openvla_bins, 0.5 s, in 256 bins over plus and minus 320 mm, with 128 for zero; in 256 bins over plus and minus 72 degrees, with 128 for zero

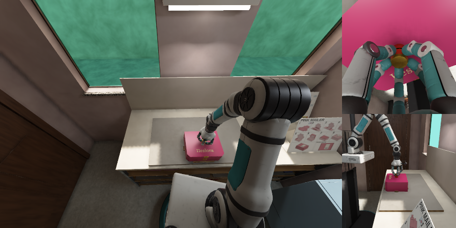R 249 199 854, 0 65 76, 10 75 -65, 29, tips 0 -22 148, 21 -7 147, 13 19 147, -14 19 147, -20 -6 148. Base. Camera 921, 0 -66 -76

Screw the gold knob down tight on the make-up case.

128 128 128 128 92 86 65 128 126 128 130 127 128 129 130 128 126 130 128 125 127 128 128 128 128
